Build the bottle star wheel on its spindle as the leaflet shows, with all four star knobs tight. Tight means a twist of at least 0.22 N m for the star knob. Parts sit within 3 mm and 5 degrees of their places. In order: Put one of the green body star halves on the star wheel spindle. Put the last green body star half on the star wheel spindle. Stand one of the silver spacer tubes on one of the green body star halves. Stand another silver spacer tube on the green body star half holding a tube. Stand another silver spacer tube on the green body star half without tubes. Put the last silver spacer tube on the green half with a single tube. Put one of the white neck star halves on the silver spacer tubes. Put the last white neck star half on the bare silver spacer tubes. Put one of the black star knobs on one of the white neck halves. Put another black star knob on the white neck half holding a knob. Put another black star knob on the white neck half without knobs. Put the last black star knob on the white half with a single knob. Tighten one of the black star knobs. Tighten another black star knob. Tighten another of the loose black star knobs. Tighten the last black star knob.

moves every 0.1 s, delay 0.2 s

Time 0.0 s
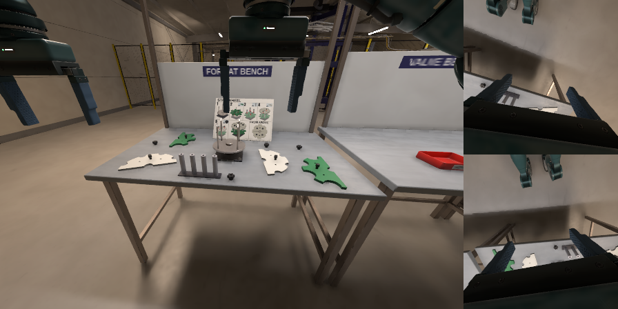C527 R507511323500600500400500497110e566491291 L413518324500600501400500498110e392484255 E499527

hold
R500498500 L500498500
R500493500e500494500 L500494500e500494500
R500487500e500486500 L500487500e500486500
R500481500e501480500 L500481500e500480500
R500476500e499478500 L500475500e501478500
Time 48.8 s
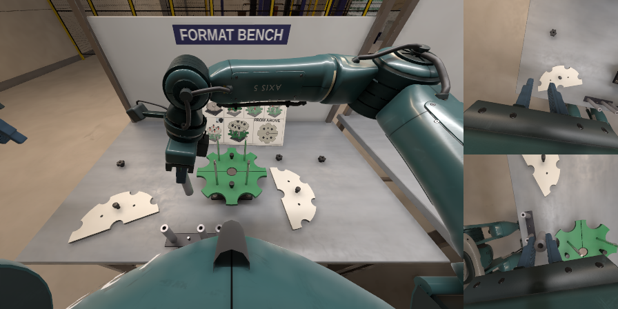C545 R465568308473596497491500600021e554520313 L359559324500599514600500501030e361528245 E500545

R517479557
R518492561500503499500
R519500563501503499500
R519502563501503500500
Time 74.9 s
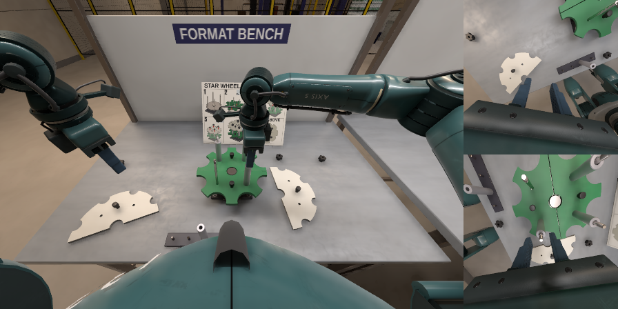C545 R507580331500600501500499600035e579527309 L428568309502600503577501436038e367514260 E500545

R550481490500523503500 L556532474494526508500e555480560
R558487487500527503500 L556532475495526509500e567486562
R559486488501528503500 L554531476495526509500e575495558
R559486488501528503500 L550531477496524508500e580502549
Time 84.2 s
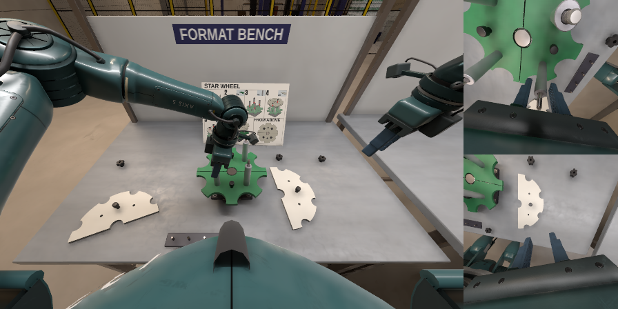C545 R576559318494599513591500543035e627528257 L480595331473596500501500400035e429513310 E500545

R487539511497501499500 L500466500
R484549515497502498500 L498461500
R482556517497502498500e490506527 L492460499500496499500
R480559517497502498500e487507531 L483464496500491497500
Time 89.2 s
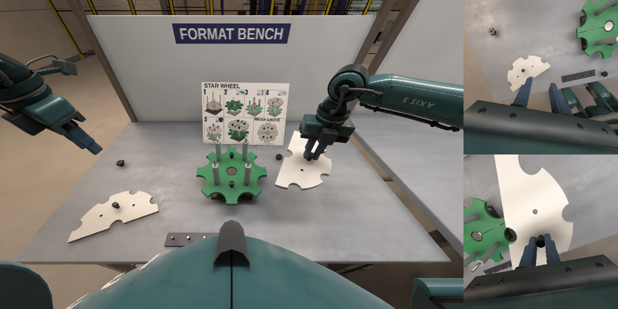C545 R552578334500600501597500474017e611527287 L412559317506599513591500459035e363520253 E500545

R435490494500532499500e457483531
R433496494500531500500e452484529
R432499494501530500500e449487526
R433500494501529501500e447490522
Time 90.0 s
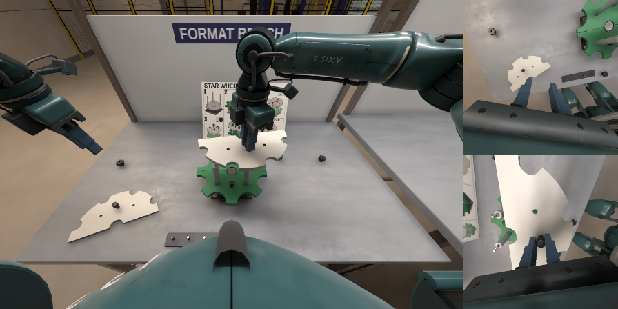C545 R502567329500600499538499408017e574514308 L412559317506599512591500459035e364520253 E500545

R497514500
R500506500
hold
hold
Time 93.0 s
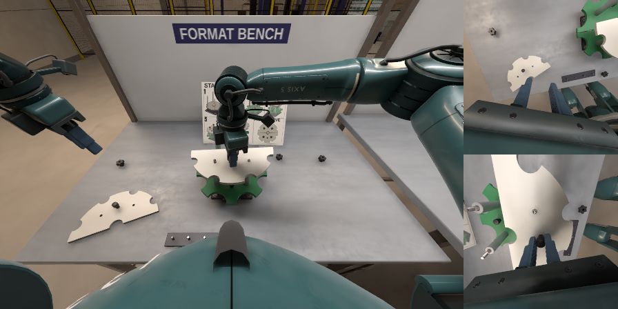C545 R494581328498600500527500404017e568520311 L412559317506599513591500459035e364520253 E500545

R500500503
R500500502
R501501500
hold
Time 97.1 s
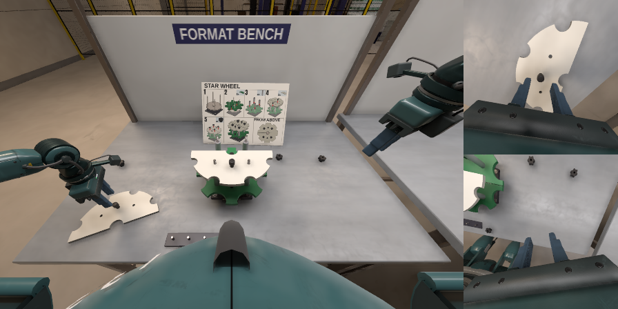C545 R576559318494599513590500543034e627529257 L391616316500600500539500408040e362535252 E500545

L500507500
L499515499500500501500
L499520499
L499520499
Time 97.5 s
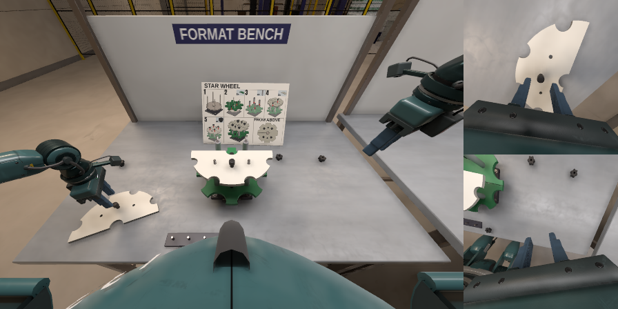C545 R576558318494599513590500543034e627529258 L391618316500600500539500408040e362535253 E500545

L500519499499500500500
L500516499
L500509500
L500503500
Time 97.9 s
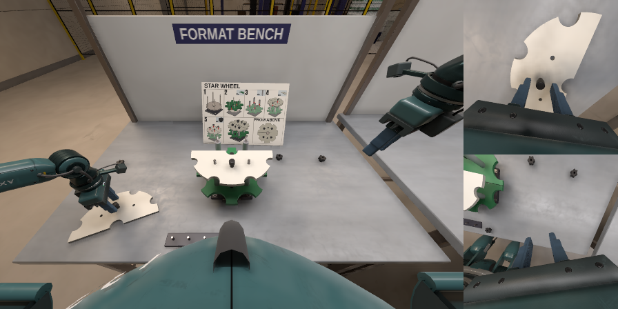C545 R576558318494599513590500543034e627529258 L391626316499600499539499408040e363536256 E500545

hold
hold
L500500500500500500460
hold
hold
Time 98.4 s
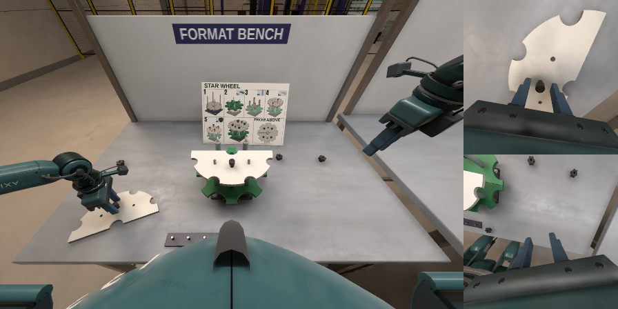C545 R576558318494599513590500543034e627529258 L391628316499600499539499408040e363537257 E500545

hold
L500500500
hold
hold
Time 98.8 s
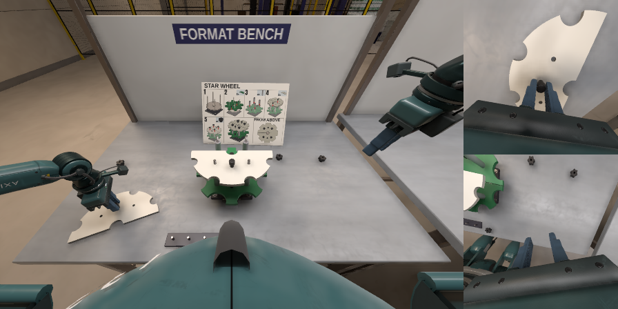C545 R576558318494599513590500543034e627529258 L391628316499600499539499408017e363537257 E500545

hold
L500488500
L502475501
R500500499 L509461505501501500500
L517454507500502500500
L527448512500504500500
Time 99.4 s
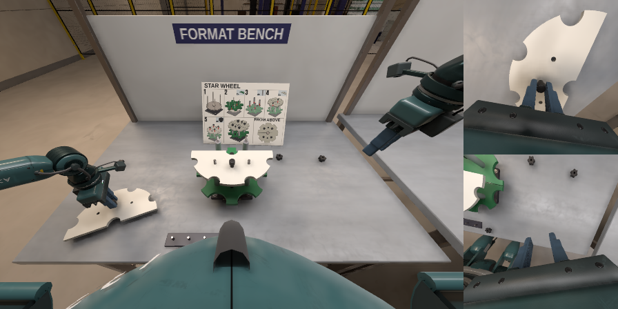C545 R576558318494599513590500543034e627529258 L392621316499600499539499408017e362536255 E500545

L534446515500505500500e507483520
L537445517500506500500
L537445517500506500500
L538447517500505499500
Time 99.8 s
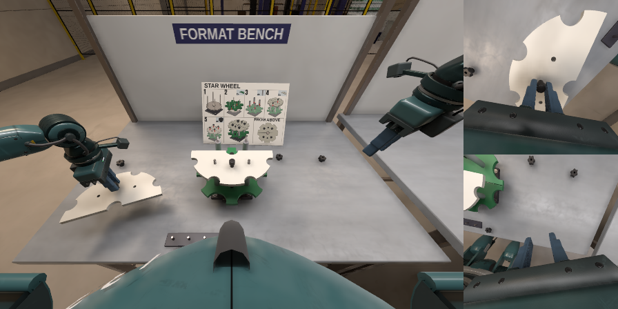C545 R576558318494599513590500543034e627529257 L403600321499600500533500406017e363532258 E500545

L539448518500505499500
L542451519500506500500
L546456521500506500500
L552464523500506500500e535473539
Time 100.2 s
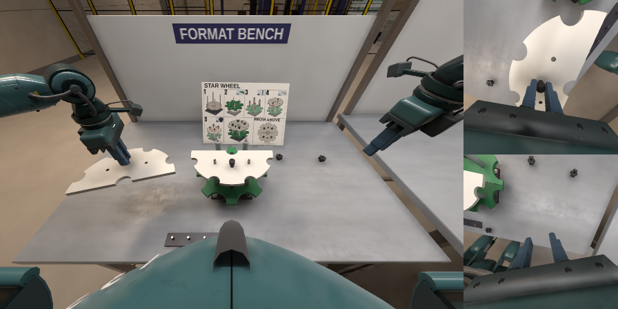C545 R576558318494599513590500543034e627529257 L419578328500600500525500403017e369523270 E500545

L555473524500506500500e540476539
L558485526500506500500e544482538
L561494527500506499500
L561499528501505499500
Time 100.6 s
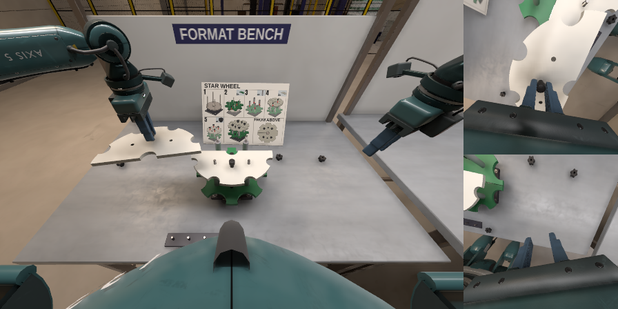C545 R576559318494599513590500543034e627529257 L440565338499600499517499401017e383513286 E500545

L561500528501505499500
R500500500 L561500527501505500500
L561500527501506500500
L559500527501506500500
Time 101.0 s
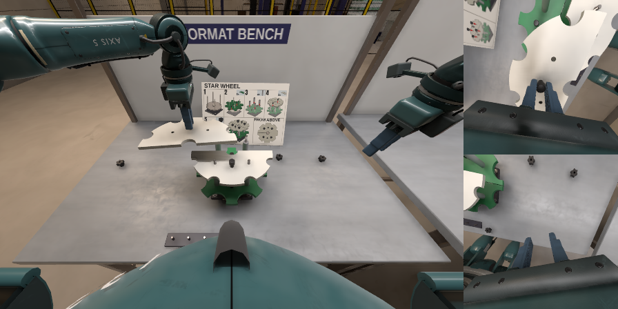C545 R576559318494599513590500543034e627529257 L465564350500600499509499400017e404510301 E500545

L555502526501505499500
L541509520501503499500
L525518512501502500500
L510523506
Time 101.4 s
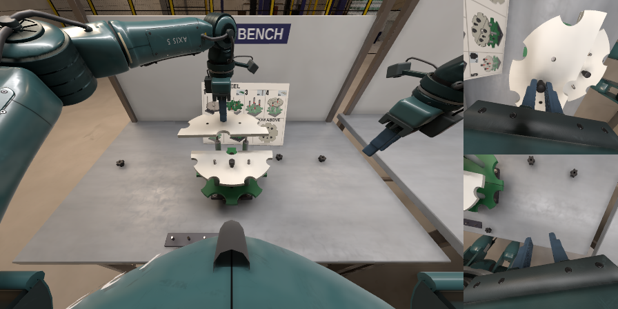C545 R576559318494599513590500543034e627529257 L489565360500600499502499400017e431513310 E500545

L502523503
L499515501
L499506500
hold
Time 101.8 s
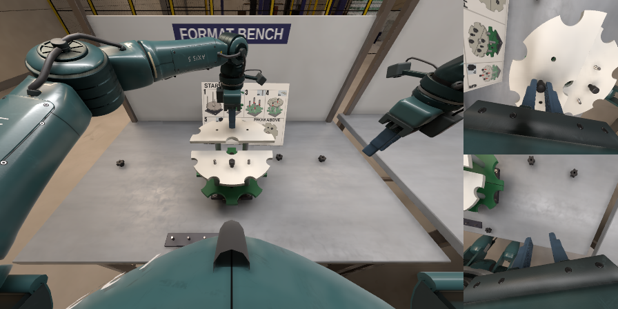C545 R576559318494599513590500543034e627529257 L494574363500600500501500400017e439518311 E500545

hold
hold
L500500500499500500500
L499502500
L499504500499500501500
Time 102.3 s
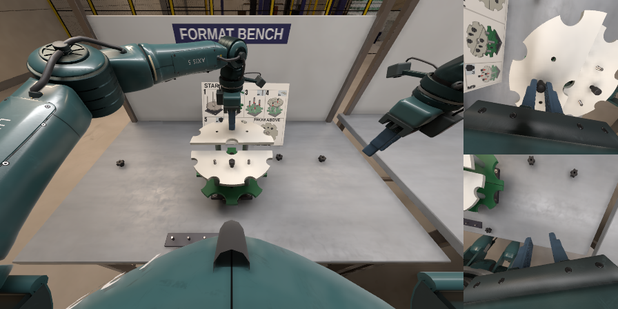C545 R576559318494599513590500543034e627529257 L494575363500600500501500400017e439519312 E500545

L499505501
L500505500
L500505500
L499504500
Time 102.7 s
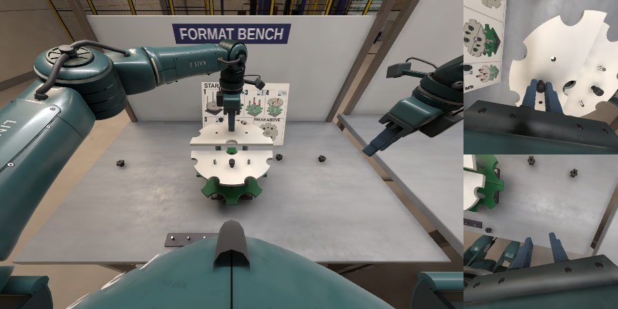C545 R576559318494599513590500543034e627529257 L493577363499600499501499400017e439520312 E500545

L500504500
L500505500
L500505500
L500505499
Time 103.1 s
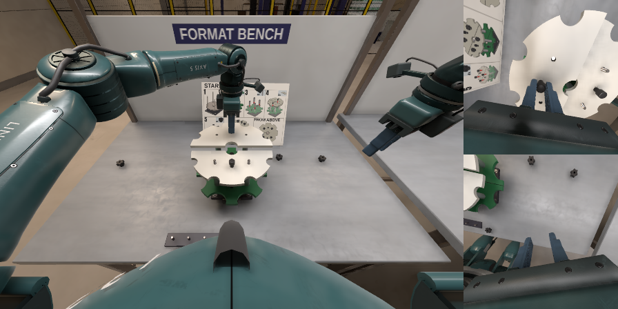C545 R576559318494599513590500543034e627529257 L493579363499600499501499400017e439521312 E500545

L500504499
L500505500
L500504500
L500503500
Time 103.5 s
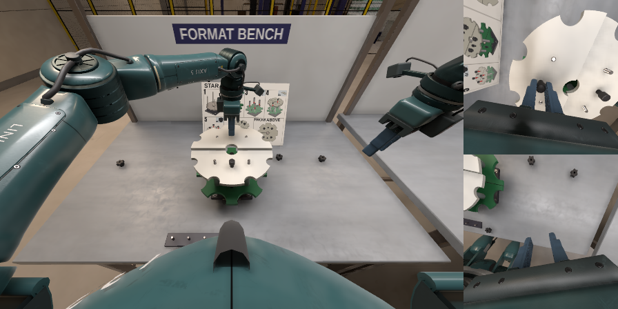C545 R576559318494599513590500543034e627529257 L493581363499600499501499400017e439522312 E500545

L500501500
hold
hold
L500501500
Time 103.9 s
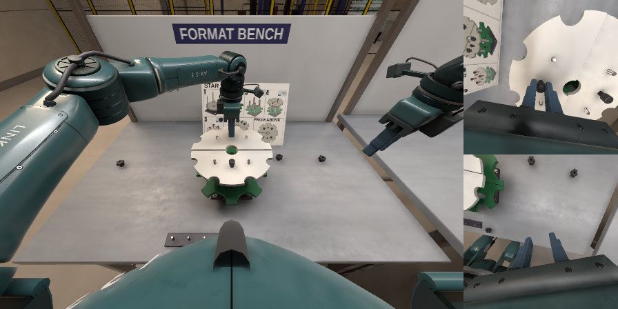C545 R576559318494599513590500543034e627529257 L493583363499600499501499400017e439523312 E500545

L500503501
L500504501
hold
hold
hold
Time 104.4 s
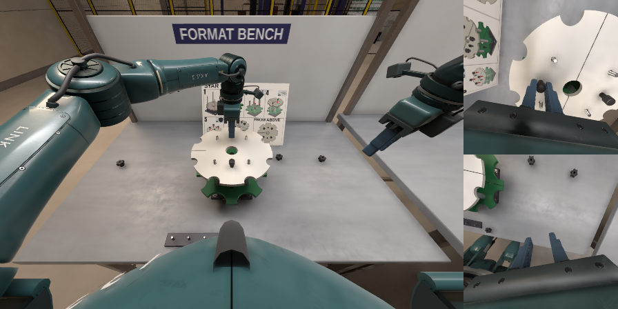C545 R576559318494599513590500543034e627529258 L493584363499600499501499400017e439524313 E500545

hold
L499501500500500500517
hold
L500501500
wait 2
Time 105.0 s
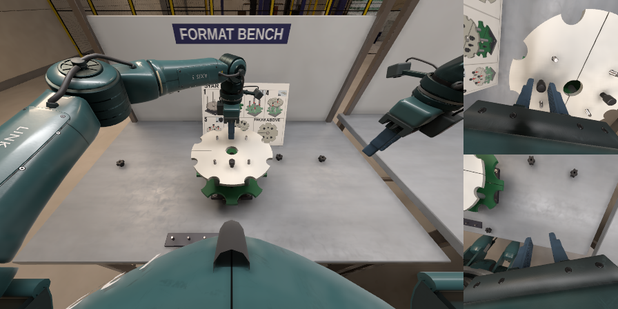C545 R576559318494599513590500543034e627529257 L493584363499600499501499400033e439524313 E500545

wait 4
L500500499
hold
hold
hold
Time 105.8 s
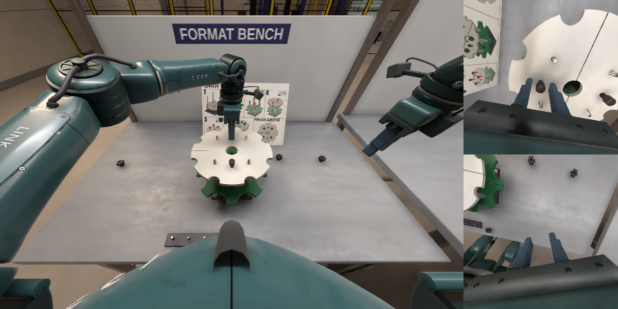C545 R576559318494599513590500543034e627529257 L493584363499600499501499400034e439524313 E500545

R503508508500505500514 L500488500e501490498
R507517518500511500500 L498476499500499500500
R513528529501517500500 L489468494500495499500
R516535538502521500500 L476470487500490499500
R518541543502525499500 L460477478500484498500
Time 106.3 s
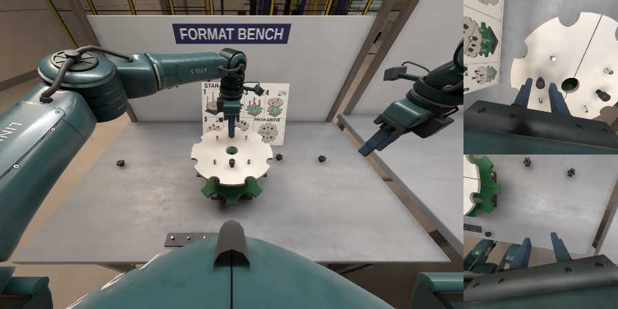C545 R578562321495599513593500536044e626530259 L493579363499600499501499400034e439521312 E500545

R518543545502526499500e492503522 L450485471500480497500
R519543546502527499500 L444489468500478497500
R521543547503527499500 L442490467500477497500
R520544546503527499500 L442490467501477497500
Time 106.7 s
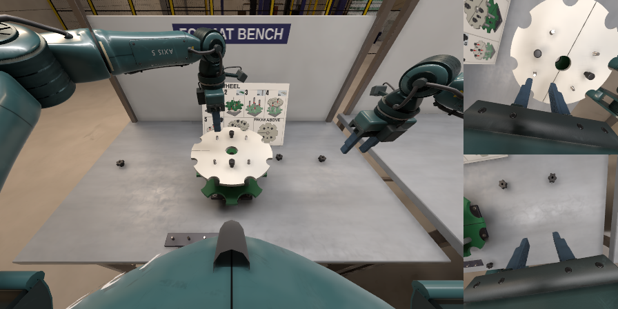C545 R584578338499599515600500504048e624532266 L479570355502600500521500402034e419513308 E500545

R520543546503527499500 L442490467501477497500
R520542546502527499500 L442490468500477498500e445499455
R520542545502527498500 L442490468500477498500e451502452
R518541542502524498500 L442490468501477498500
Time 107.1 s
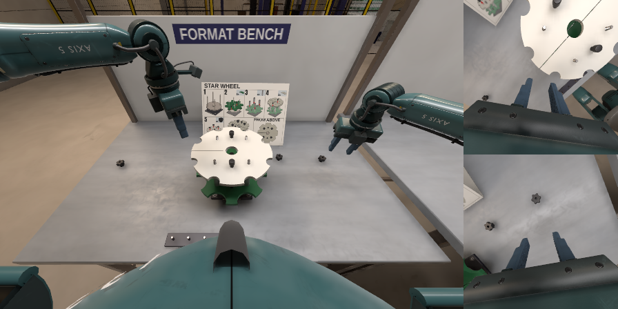C545 R592596358506598517594500465048e617536279 L455565341506600504552501415034e392510293 E500545

R515537535503520498500 L442490468501477498500
R510530523502514499500 L443490469501477499500
R505524512502508499500 L447491471502479499500
R502514505 L458495477501484500500
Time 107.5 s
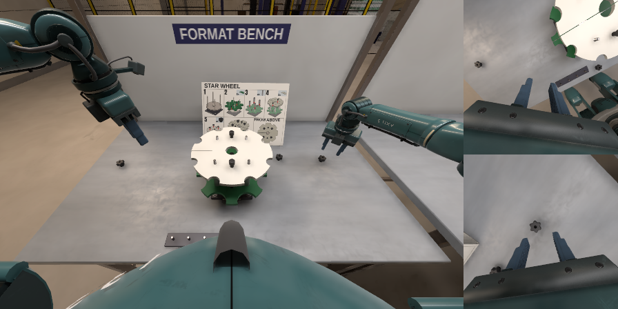C545 R599613375513598515577499436048e604544294 L431561327507599509577500436034e373514272 E500545

L469499483501488500500
L484501491500493500500
hold
hold
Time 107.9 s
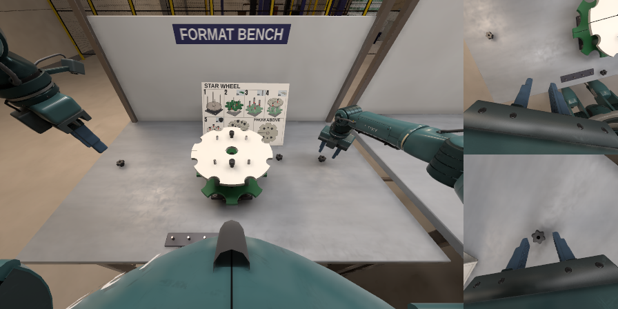C545 R601620378515598515572500431048e600547297 L414559317506599513590500456034e364523255 E500545

hold
R500500500
R500501501
R498507502
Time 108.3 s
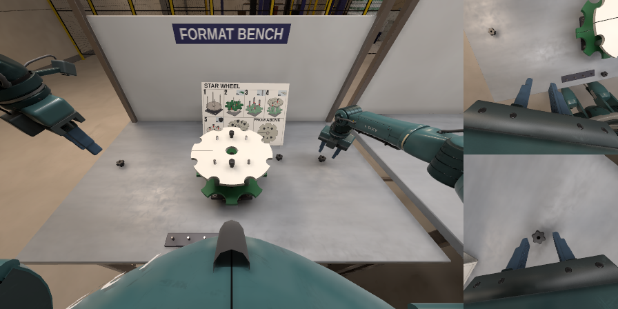C545 R601620378515598515572500431048e600547297 L412559316506599513591500459034e363524253 E500545

R496513503500499501500
R496516503
R497516502501499501500
R499516501
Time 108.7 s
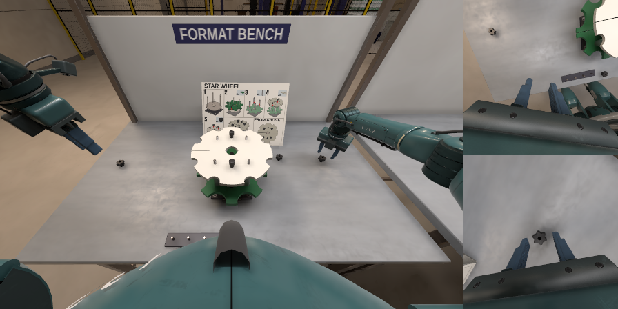C545 R600623379514598515572500431048e598549298 L412559316506599513591500459034e363524254 E500545

R500515500
R500509500
hold
hold
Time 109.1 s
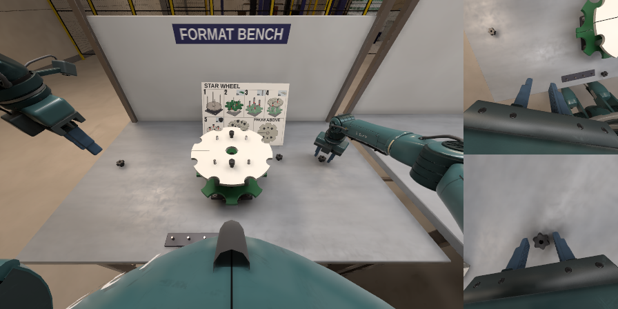C545 R599629379513598516573502432048e596552299 L412559316506599513591500459034e363524254 E500545

hold
R500500500500500500460
R500500500500500500460
R500500500500500500460
R500500500500500500463
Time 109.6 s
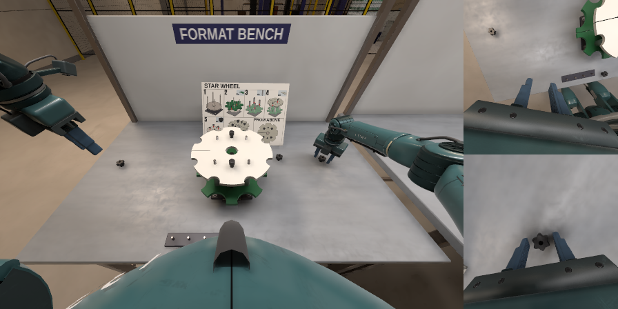C545 R599630379513598516573502432046e596553299 L412559316506599513591500458034e363524254 E500545

hold
hold
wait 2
R499488500
R497474500
